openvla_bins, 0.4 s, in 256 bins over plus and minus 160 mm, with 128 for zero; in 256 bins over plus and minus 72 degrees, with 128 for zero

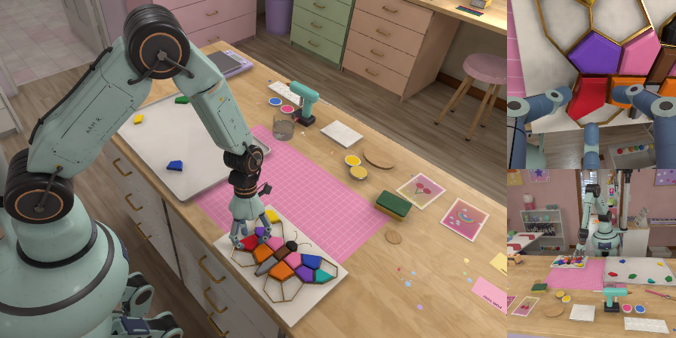R -14 191 1005, 4 87 48, 34 44 -83, 49, tips 0 -33 147, 29 16 147, -27 16 146. Base. Camera 891, 2 -70 -71

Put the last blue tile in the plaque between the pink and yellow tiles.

113 106 133 130 124 124 110 128 128 128 127 128 128 127 128 128 128 128 128
